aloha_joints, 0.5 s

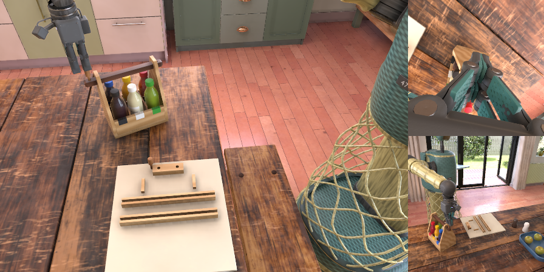R joints 114 33 49 54 -58 -81 7, 965 -419 251, 1 -1 -100, 8 -100 1, 0. Torso joints 589. Camera 941 412 741, -27 -65 -71, -92 39 0
[1.996, 0.574, 0.850, 0.944, -1.008, -1.416, 0.119, 0.00, 0.589]

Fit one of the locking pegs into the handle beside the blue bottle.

[1.968, 0.579, 0.861, 0.945, -1.022, -1.396, 0.005, 0.00, 0.587]
